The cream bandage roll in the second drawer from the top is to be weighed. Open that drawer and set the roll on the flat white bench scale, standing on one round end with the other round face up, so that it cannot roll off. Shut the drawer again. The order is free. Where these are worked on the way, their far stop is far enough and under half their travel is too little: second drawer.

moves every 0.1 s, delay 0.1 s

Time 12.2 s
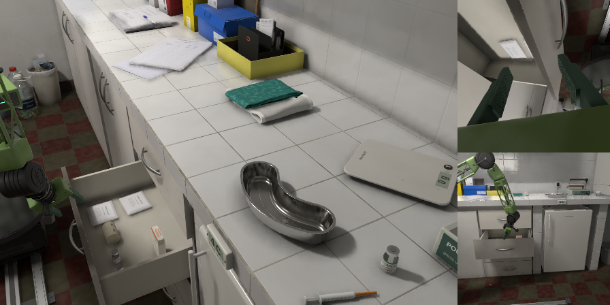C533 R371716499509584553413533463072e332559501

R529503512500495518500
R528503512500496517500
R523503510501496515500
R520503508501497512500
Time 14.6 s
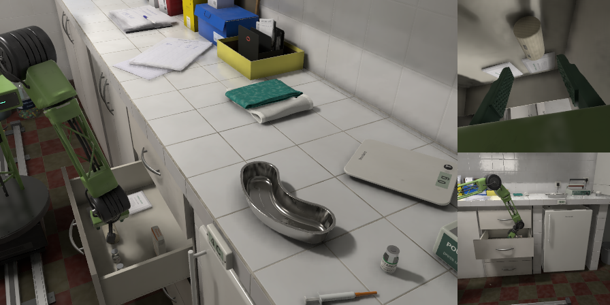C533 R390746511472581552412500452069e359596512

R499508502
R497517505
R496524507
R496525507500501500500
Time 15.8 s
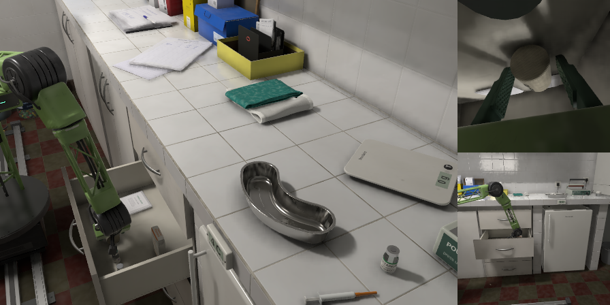C533 R388765516472581552412500453054e363610511

R500501500
hold
hold
R500488500500500500492
R500474500
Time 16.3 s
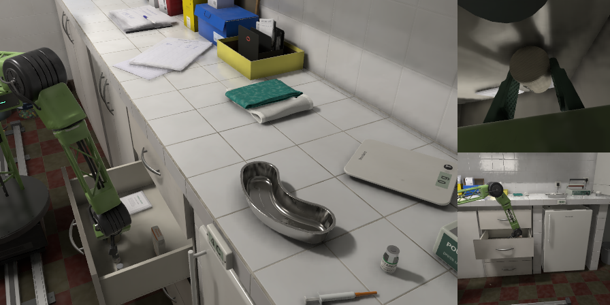C533 R388765516472581552412500453045e363609511

R501458498499500499500
R502450496498500499500
R503444493497500499500
R506445490496500498500
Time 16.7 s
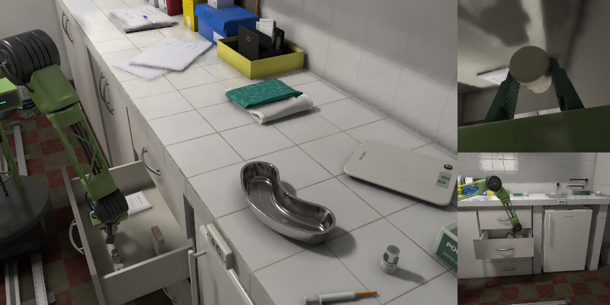C533 R388746515473582550412500453044e359590514

R508447486494500497500
R511449481491500496500
R513451476489500495500
R515452473488500494500
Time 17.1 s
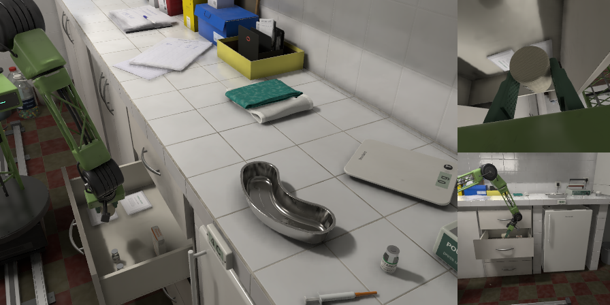C533 R392724508478589541412500453044e352569518

R516453472487500493500
R516453471486500493500
R517453470486500493500
R517453470486500493500
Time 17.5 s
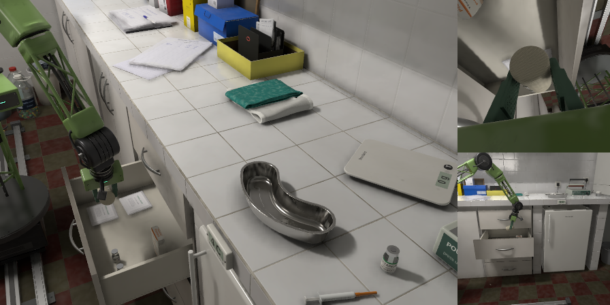C533 R399704496488596523412500453044e344552523

R517453470486500493500
R517452470486500493500
R517452470485500493500
R517452470485500492500
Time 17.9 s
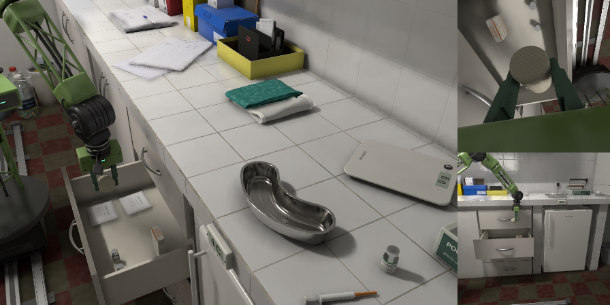C533 R407683483498600503412500453044e337539528

R517451470486500492500
R516451469486500493500
R517452470486500493500
R517450470486500493500
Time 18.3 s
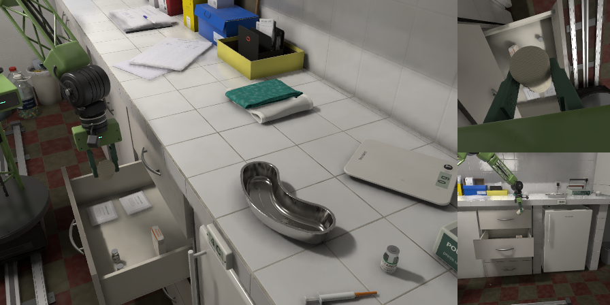C533 R414662470509598483412500453044e330530533

R517450470486500493500
R517450470485500493500
R516450470485500493500
R516449471486500493500
